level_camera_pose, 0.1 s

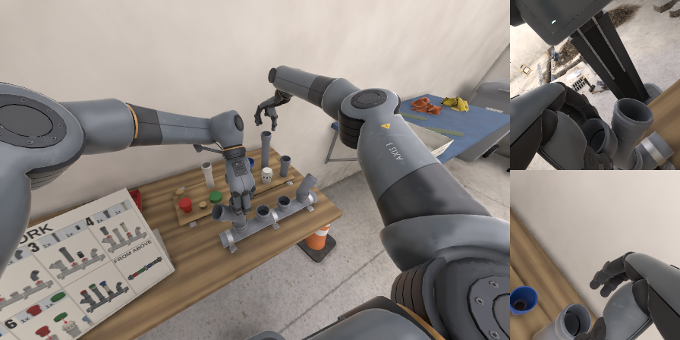R 49 362 712, 0 100 -1, -74 0 67, 64, tips 17 7 124, 27 87 125, 6 87 125, -13 40 67. L -51 414 322, -3 100 0, -40 -1 92, 40, tips 17 -18 123, 26 -74 125, 6 -74 124, -14 -43 56. Base. Head -19 41. Camera 614, 0 66 75, 100 0 0
R512591428500600499426500567064t500500500i500500500m500500500r500500500 L487604330497600500460499592040t500500500i500500500m500500500r500500500 B500500500 E500500

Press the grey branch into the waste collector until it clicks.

R513592427500600500426500568064i500499500 L487603330497600500460499592026t500494499i499503499m500502499
